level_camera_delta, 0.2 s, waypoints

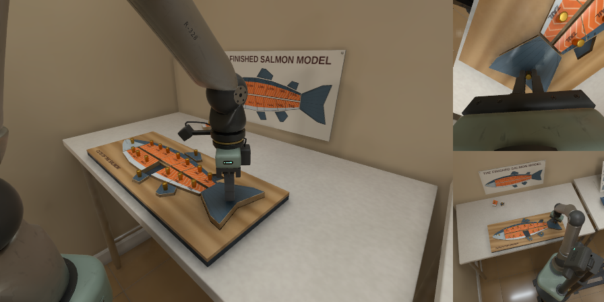R 1 298 424, 1 100 0, 2 0 100, 12. Base. Camera 1172, -1 42 91, 100 2 0

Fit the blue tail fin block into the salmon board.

R500505500500500500488 B500500500
